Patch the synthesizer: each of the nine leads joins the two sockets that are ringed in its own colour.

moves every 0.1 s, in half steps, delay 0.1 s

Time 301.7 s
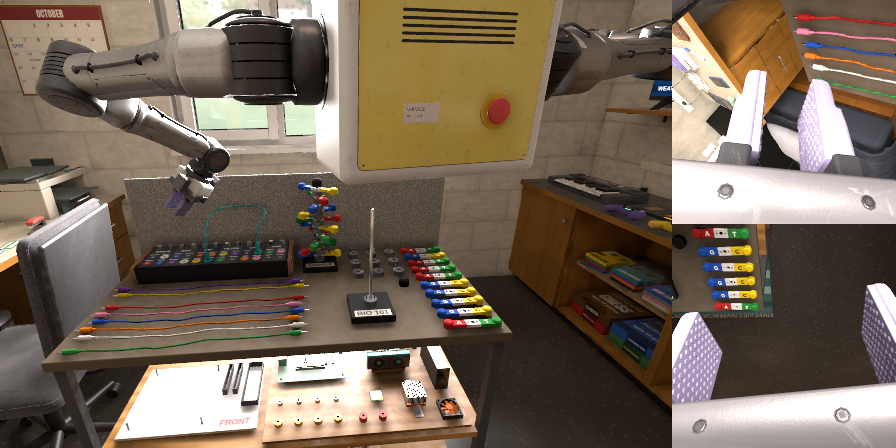C522 R612522505500600500597500524094e672488452 L388579471438577486572550452024e384499418

L430520472473528508500e492516471
L430522472473528508500e494518472
L430526475472528509500e495520476
L433530475472528509500
L437536476473528508500
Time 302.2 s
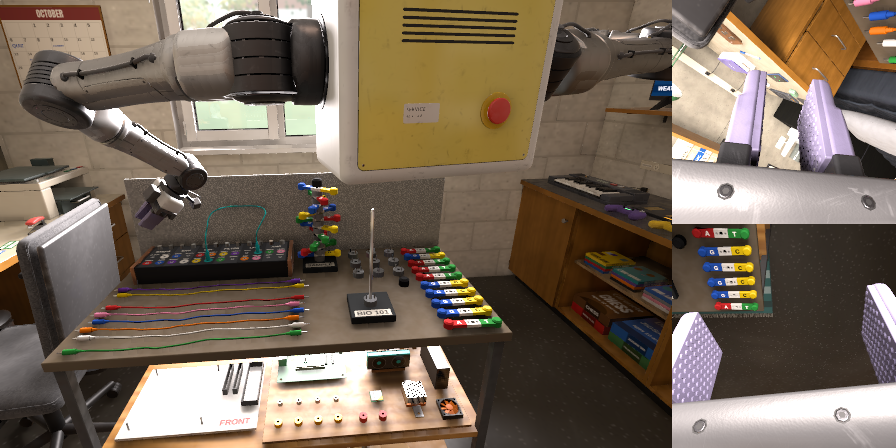C522 R612522505500600500597500524094e672488452 L370585465428568484554539425024e382503411

L443542479473526508500e501524493
L447550483473526508500e504532498
L456558486473528508500e507536507
L463562490473528508500e510542512
L470568491472528509500
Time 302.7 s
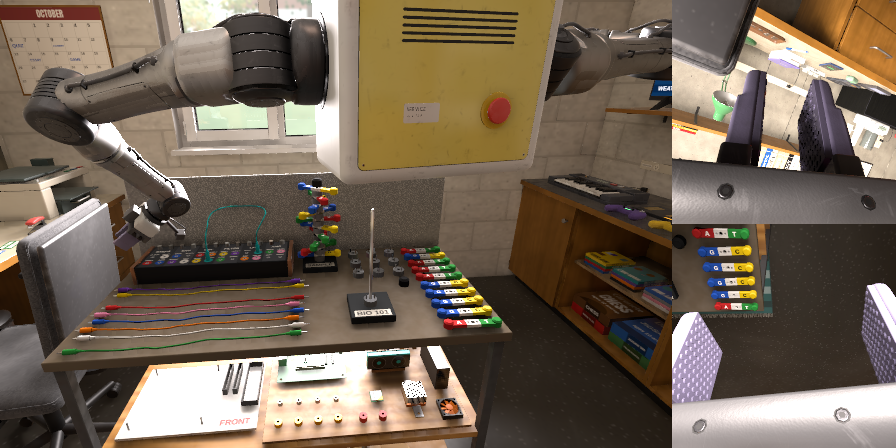C522 R612522505500600500597500524094e672488452 L356598460420559487531522407024e383510410

L477572495473526508500
L484576499476526508500e523556528
L489576500478524506500e526562522
L493572496485516505500
L494558497
